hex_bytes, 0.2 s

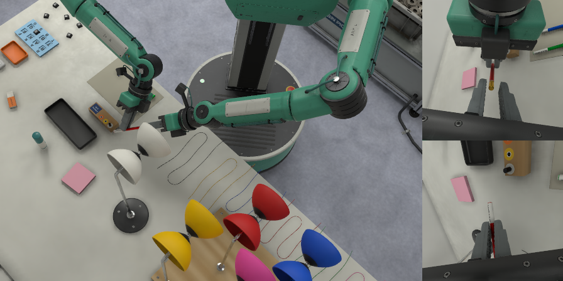R -188 1334 631, -35 75 -55, 49 65 58, 6. L -108 1292 612, -83 55 7, 51 71 48, 20. Camera 1437, 5 91 40, 100 -6 0

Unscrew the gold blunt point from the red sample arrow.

800800800800800800FFE7FC7FC804802808813FFF
